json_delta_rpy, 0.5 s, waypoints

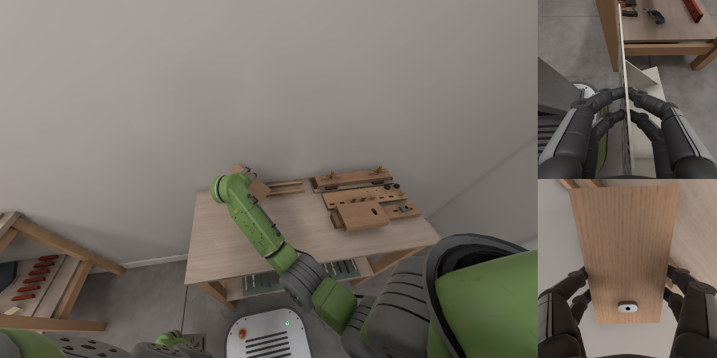R 598 11 981, 67 -14 -73, -45 71 -54, 97, tips 19 -57 147, 18 56 147, -18 56 147, -18 -57 147. L -34 346 522, -70 3 -71, 6 100 -2, 0, tips 18 3 145, 18 -9 145, -18 -9 145, -18 4 145. Base. Camera 110 -12 1556, 65 -12 -75, -17 -98 0

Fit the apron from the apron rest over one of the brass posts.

{"right": {"position": {"x": -4.1, "y": -13.2, "z": 22.4}, "rotation": {"roll": -39.5, "pitch": 6.5, "yaw": 33.5}, "grip": 0.65, "thumb": {"thumb_x": -0.1, "thumb_y": 33.6, "thumb_z": -2.5}, "index": {"index_x": 0.0, "index_y": -50.2, "index_z": -7.9}, "middle": {"middle_x": 0.0, "middle_y": -51.3, "middle_z": -8.8}, "ring": {"ring_x": 0.0, "ring_y": 50.7, "ring_z": -7.5}}, "left": {"position": {"x": 0.2, "y": 0.2, "z": 0.4}, "rotation": {"roll": 0.1, "pitch": -0.1, "yaw": 0.0}, "thumb": {"thumb_x": -0.3, "thumb_y": -26.0, "thumb_z": -17.0}, "index": {"index_x": -1.0, "index_y": 36.9, "index_z": -26.0}, "middle": {"middle_x": -1.0, "middle_y": 36.9, "middle_z": -26.9}, "ring": {"ring_x": 0.0, "ring_y": -31.0, "ring_z": -21.0}}, "base": {"forward": 0.0, "left": 0.1, "turn_left": 0.0}}
